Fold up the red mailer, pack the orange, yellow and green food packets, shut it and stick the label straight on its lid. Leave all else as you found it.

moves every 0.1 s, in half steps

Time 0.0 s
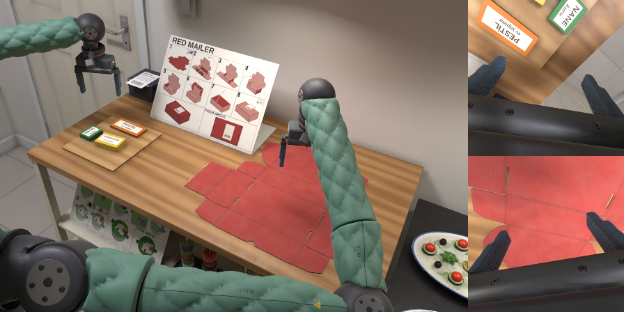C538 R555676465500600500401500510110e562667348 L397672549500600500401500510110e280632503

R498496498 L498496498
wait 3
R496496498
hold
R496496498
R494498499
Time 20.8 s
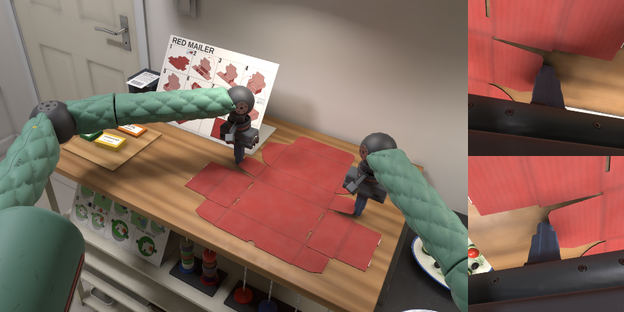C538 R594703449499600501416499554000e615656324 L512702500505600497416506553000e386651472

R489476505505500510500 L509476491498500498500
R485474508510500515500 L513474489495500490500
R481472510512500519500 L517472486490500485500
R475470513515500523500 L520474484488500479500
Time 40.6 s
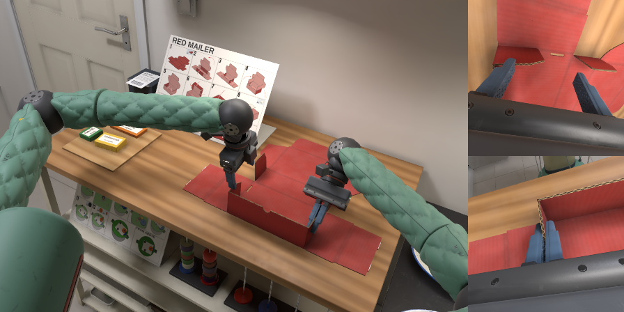C538 R556694423459564436416500554002e609647336 L513683463513597520552477582084e382643471

L500502498502498500500
R502496502502500500531
R514486521510500495500 L500502498502498498500
R531478541515500490500e479468530
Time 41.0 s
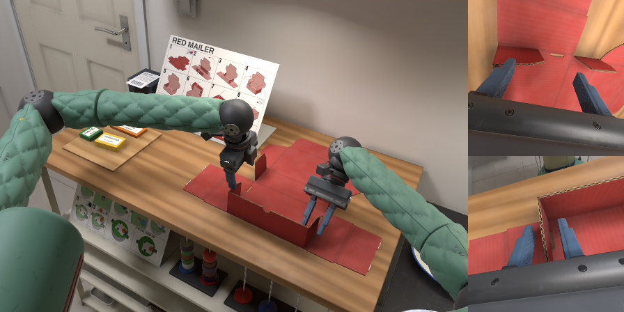C538 R557694424460566437416500554034e609646336 L513683463512597520552477582084e382643471

R543470566523500485500e468444542
R551470583526498483500e459440551
R560476592526498483500e452448562
R563488594522498483500e451474568
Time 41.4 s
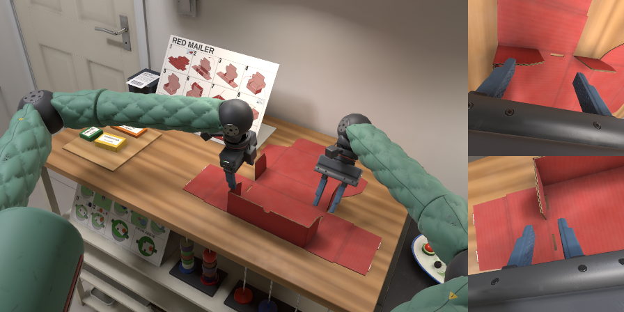C538 R567689441467579449415499553034e602633343 L513683463513597520551476582084e382643471

R560504590515500490500e452508576
R553514583e447528586
R546520569502500498500
R534518553
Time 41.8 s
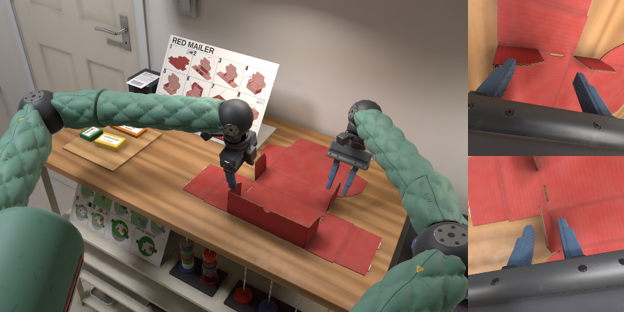C538 R579691458471584454415500553034e593634356 L513683463513597520551476583084e382643471

R513516525 L500502496
R494514505
R489510495
R495506494500500500466
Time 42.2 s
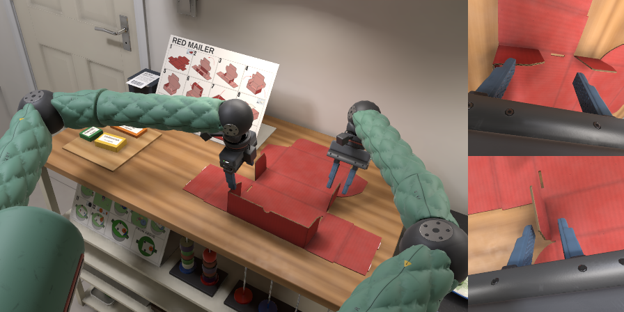C538 R580694461471584454415500553034e591637360 L512683463513597520551476582084e382643471

hold
R500500498
hold
hold
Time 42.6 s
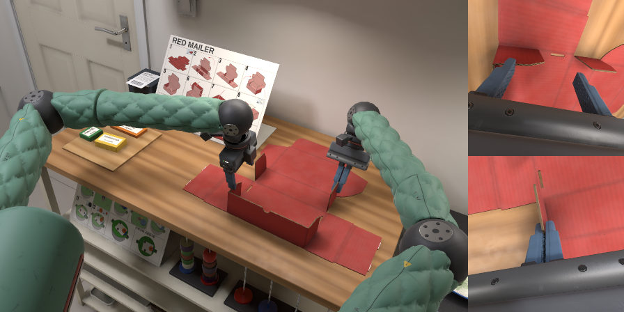C538 R580695461471584454415500553002e591637360 L512683463513597520551476583084e382643471

hold
R498496496502500500500
R497494494510500495500
R495490492517500490500
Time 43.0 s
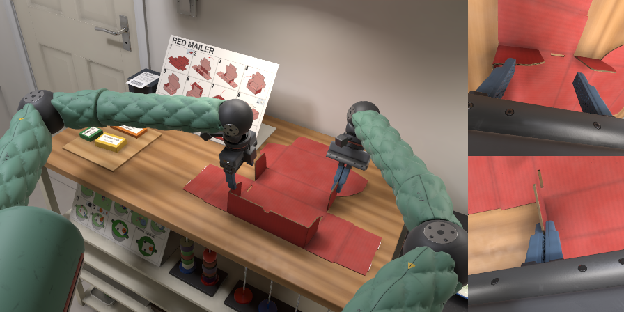C538 R579694461473586457415500553002e592636358 L513683463513597520551477582084e382643471

R493484487528500483500e524474459
R488478481540500476500e535460436
R485476473551500468500e545456413
R483476470559498465500e548462402
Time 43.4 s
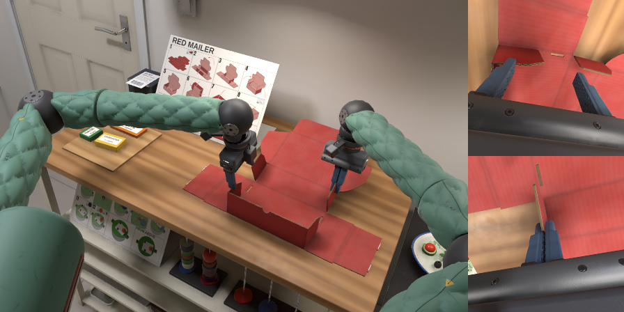C538 R577690457492599485416501554002e601627343 L513683463513597520551477582084e382643471

R480480466564498463500e547466394
R478484464564498461500e540474401
R476490462566498459500e534482406
R476496462564498461500e529496418
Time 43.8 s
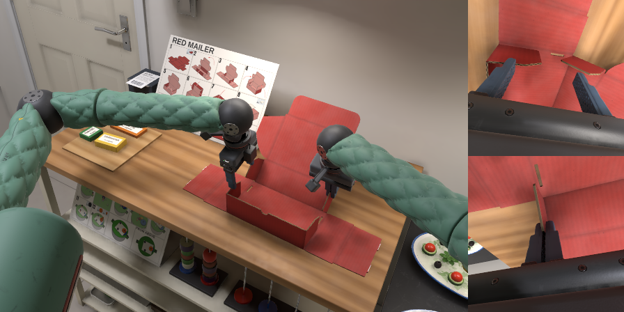C538 R573688450520593531416501554002e609619320 L512683463512597520551477583084e382643471

R476504464560498463500e525508435
R478508466558498463500e517506452
R481512470549498469500e513514472 L500512502496500502500
R481516474545498471500e515530486 L500514502489500507500
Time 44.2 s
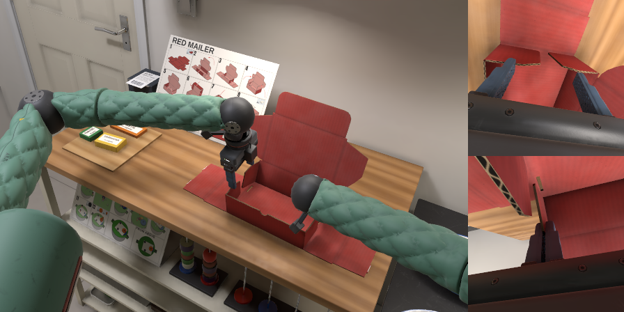C538 R569689443540565564415500553002e614619307 L513683463510598517552480583084e382643471

R486514481534498478500 L500518502483498510500
R489512487525498485500 L500520500481498510500
R493506495511500493500 L500522500481500510500
L498526500481500512500
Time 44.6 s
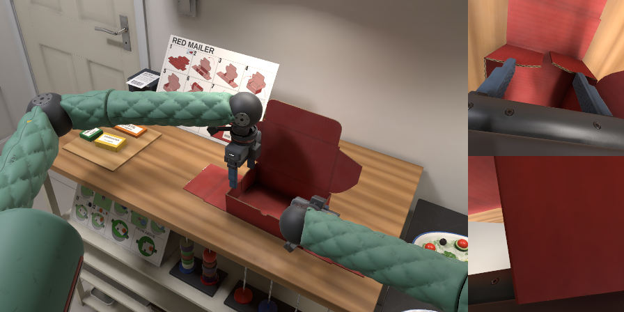C538 R567691441546549574415500553002e616625306 L513685463502600502553497585083e386645471

L498524498489500507500
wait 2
R498496500500500500500
hold
R498496500
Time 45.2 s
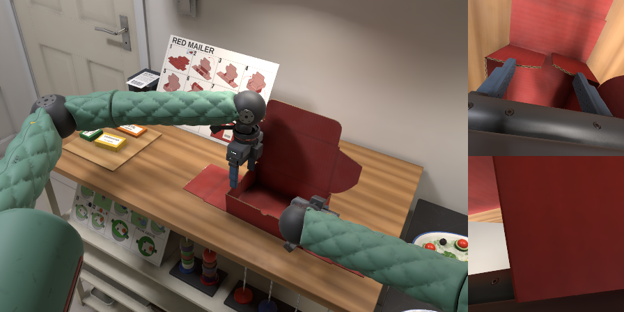C538 R567691441546549574415500553002e616625306 L513686464499600498553503585083e389646471

hold
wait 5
R498496500500500500514
hold
hold
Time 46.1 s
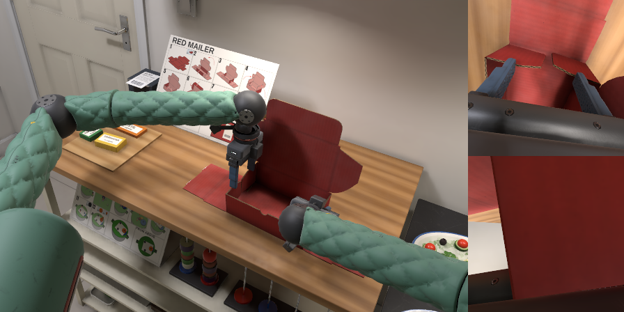C538 R567691441546550574415499553016e616625306 L513686464499600498553502585084e389646471

hold
R496490486496500502500 L498516498502500498493
R490476461490498505500 L498518500
R506466443477500513500e512496444 L500518502
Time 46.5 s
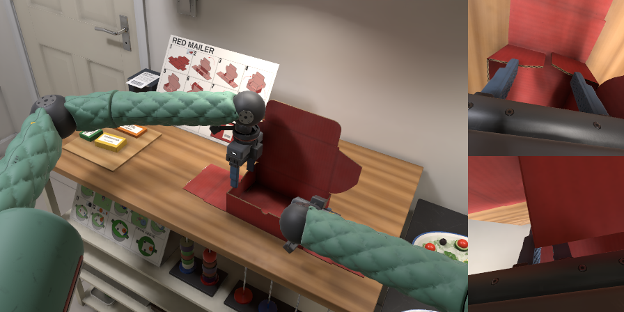C538 R566688436544554572415500552016e616624303 L513686464499600498553502585076e389646471

R539466435458502525500e520524427
R571476434445502534484e522544427
R589496434438500541500e517536438
R598514435434500543500
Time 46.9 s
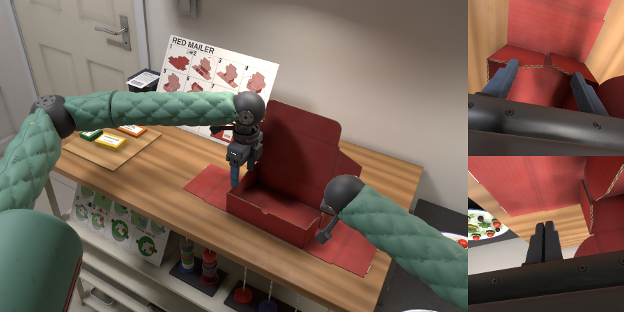C538 R581685422527586544415500553000e620629286 L513686464500600499553501585076e388646471

R596526437432502544500
R588538442436502541500
R569556454447500532500e503520526
R543568469464500520500e501522532
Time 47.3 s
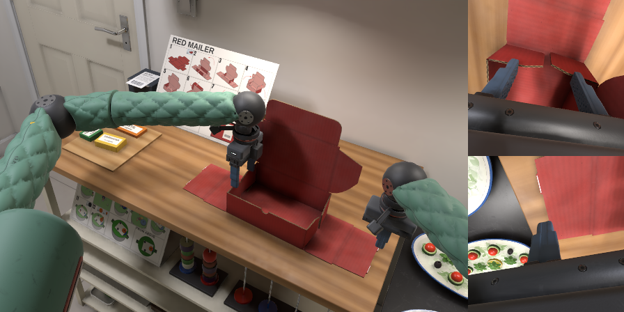C538 R598695412503600506416499554000e621633284 L513686464500600499553501585076e388646471

R519562486481500510500e503524526
R504550496e502522522
R496532500
R496516500
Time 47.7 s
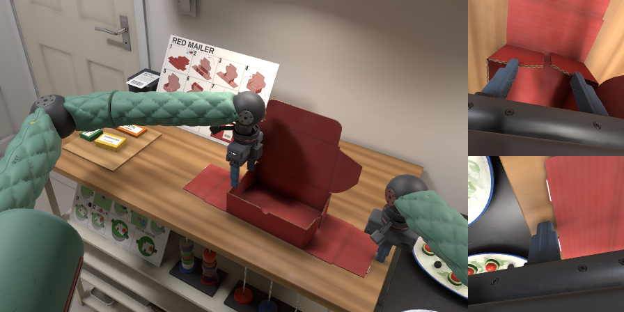C538 R599704411500600500416500554000e622636287 L514686464500600499553501585076e388646471

R498506500
R496502500
R489502505 L498514498
R483500510
R485494508
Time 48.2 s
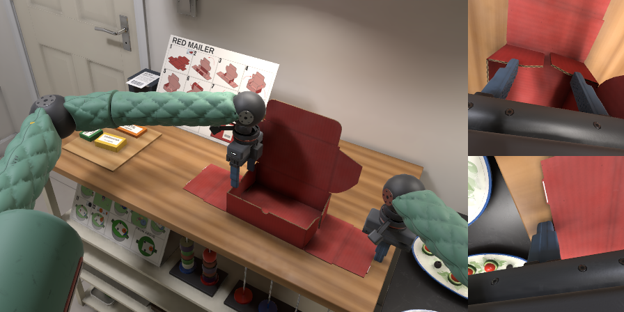C538 R598705412500600500416500554000e622636288 L513686464500600499553501585076e388646471

R492486503
R492474503
R490466505
R487462507
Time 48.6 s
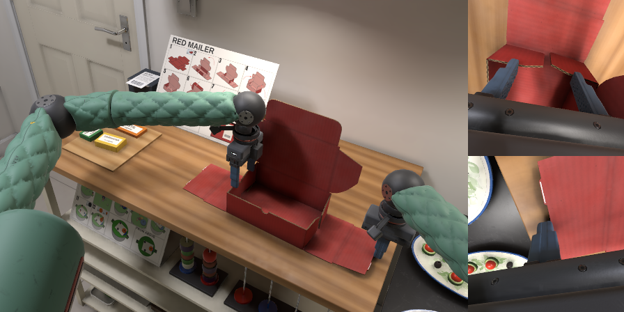C538 R598701412500600500416500554000e622635288 L514686464500600499553501585076e388646471

R483460510
R479460512e494482519
R475462515
R470466517
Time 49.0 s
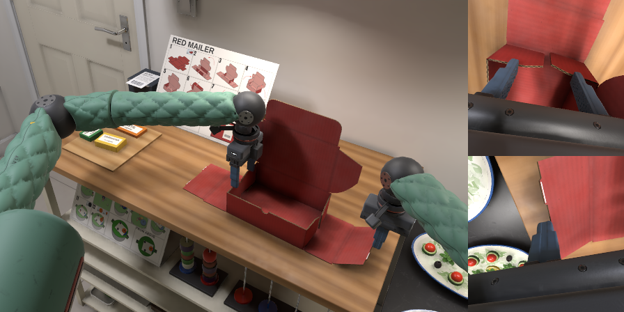C538 R595694414500600499416501554000e620631290 L513686464500600499553501585076e388646471

R479478512
R507506493
R532536476
R532564476
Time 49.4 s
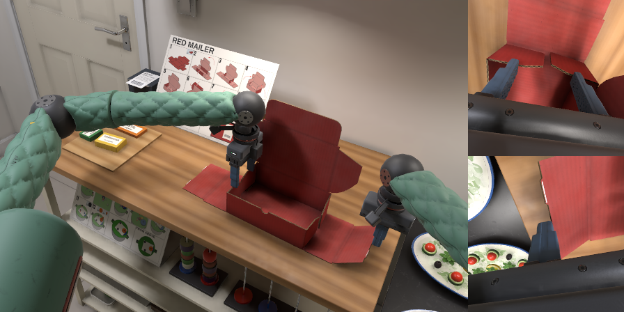C538 R596694413500600500416500554000e621633289 L513686464500600499553501585076e388646471

R519568486e506528499
R505544493e503516506
hold
hold
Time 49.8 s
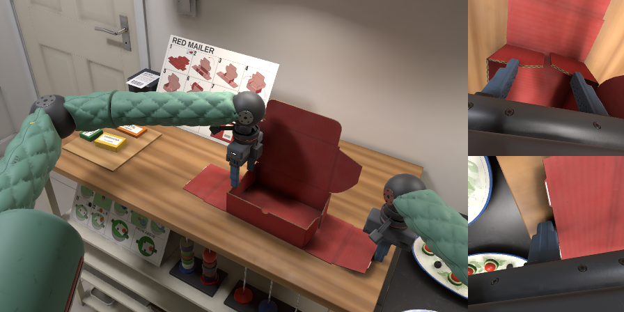C538 R599704411500600500416500554000e622636287 L513686464500600499553501585076e388646471

R498496500
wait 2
R498498500
R496498502
hold
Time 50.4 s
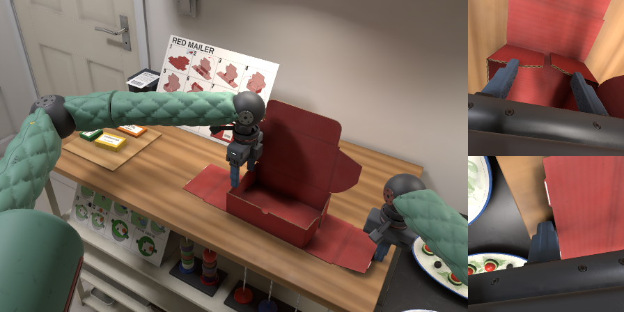C538 R599704411500600500416500554000e622636287 L513686464500600499553501585076e388646471

hold
hold
R492498501
R487498505
R487492505
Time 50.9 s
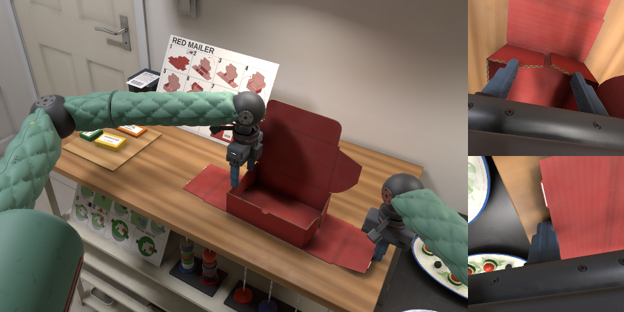C538 R598704412500600500416500554000e622636288 L513686464500600499553501585076e388646471

R490482503
R489472505
R485464508500500500500
R479460512
